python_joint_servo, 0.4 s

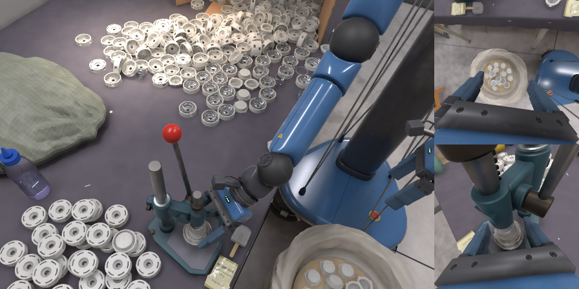R joints 5 25 42 -53 -28 -113, 697 -349 59, 68 -43 -60, -53 -85 0, 72. L joints -30 -2 112 6 -89 120, 428 -14 166, 26 -27 -93, -96 -2 -26, 94. Torso joints 747. Camera 919 -202 755, -52 -27 -81, -52 86 5
right.servo_j([0.081, 0.443, 0.733, -0.926, -0.483, -1.977])
right.gripper.move(0.072)
left.servo_j([-0.527, -0.036, 1.961, 0.107, -1.552, 2.099])
left.gripper.move(0.094)
torso.move(0.747)

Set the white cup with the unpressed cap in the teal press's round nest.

right.servo_j([0.008, 0.186, 1.221, -0.717, -0.696, -2.201])
right.gripper.move(0.090)
